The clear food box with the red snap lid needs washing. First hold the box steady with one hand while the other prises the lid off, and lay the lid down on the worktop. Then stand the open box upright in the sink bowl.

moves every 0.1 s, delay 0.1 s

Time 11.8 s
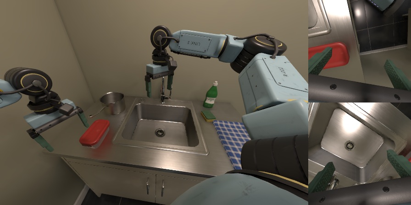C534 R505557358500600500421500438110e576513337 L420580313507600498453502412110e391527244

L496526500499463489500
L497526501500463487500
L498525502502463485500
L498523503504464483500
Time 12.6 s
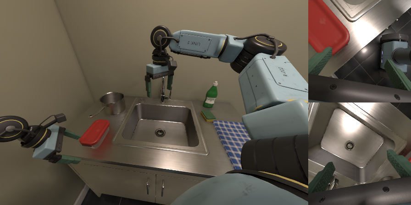C534 R505557358500600500421500438110e576513337 L418602315539586533557505418110e380546227

L495518506518470485500
L494515506519473487500
L495513505519476488500e502533470
L496511504518479488500e510547470
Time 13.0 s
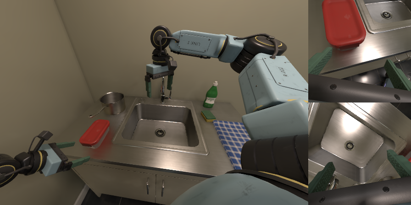C534 R505557358500600500421500438110e576513337 L415609317533564569587508451110e376557211

L496510503517480490500e520558471
L494508503515482492500
L494507502512485493500
L495506502509489495500e529542484
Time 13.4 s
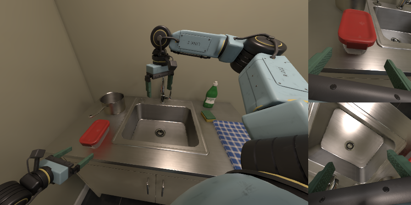C534 R505557358500600500421500438110e576513337 L414613319518541589598503479110e383579199

L497504501506492497500
L498503500
hold
hold
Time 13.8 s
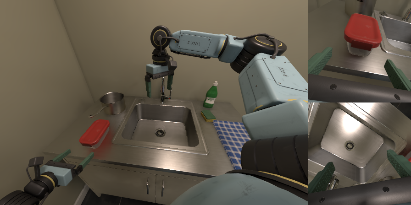C534 R505557358500600500421500438110e576513337 L412615319511534593599500488110e392592194

hold
L502504507500499500492e507507506
L503508516e513513514
L504512525e518515523
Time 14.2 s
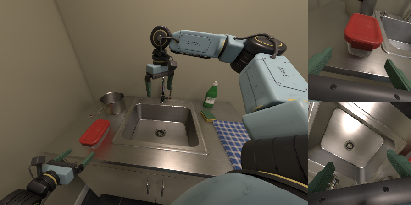C534 R505557358500600500421500438110e576513337 L413616321511534593599500489103e394593195

L505514531e517512529
L505511532e513506531
L504508529
L503505523
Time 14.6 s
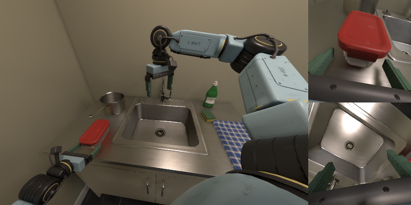C534 R505556358500600500421500438110e576513337 L414621334511534593599500489102e400597207

L502504517
L501501509
L500500503
hold
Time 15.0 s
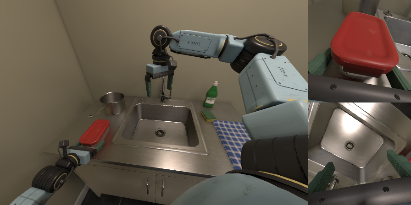C534 R505556358500600500421500438110e576513337 L415622340511534593599500489102e402597214

hold
L500500500500500500493
hold
L500500500500500500493
hold
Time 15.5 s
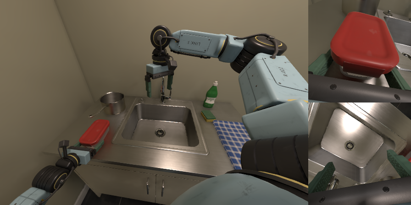C534 R505556358500600500421500438110e576513337 L415622340511534593599500489095e402597214

L500500500500500500493
hold
L500500500500500500493
hold
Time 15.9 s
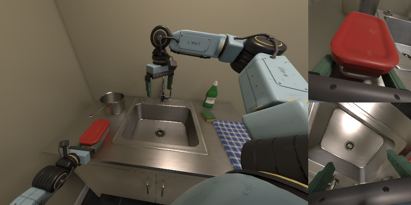C534 R505556358500600500421500438110e576513337 L415622340511534593599500489081e402597214

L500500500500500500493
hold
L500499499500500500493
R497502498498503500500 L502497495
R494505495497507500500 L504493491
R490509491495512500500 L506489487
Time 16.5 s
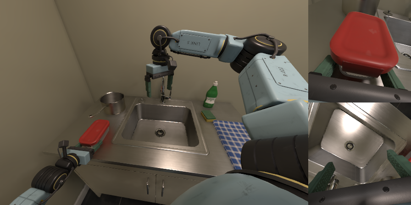C534 R504557358500600499420499440110e575513337 L416622339511534593599500489077e402597213

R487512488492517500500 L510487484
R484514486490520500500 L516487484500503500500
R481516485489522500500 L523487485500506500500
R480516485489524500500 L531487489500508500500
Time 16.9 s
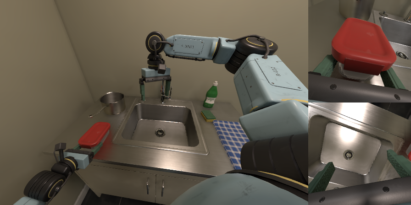C534 R499562353499599488408494460110e571514339 L420617333512534593599500487079e403599208

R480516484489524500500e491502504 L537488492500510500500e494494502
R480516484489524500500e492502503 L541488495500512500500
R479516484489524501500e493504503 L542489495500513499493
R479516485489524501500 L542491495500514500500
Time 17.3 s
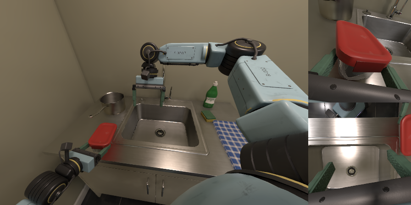C534 R490569346492596474400491496110e567516341 L435611329525534591596500474085e401598208

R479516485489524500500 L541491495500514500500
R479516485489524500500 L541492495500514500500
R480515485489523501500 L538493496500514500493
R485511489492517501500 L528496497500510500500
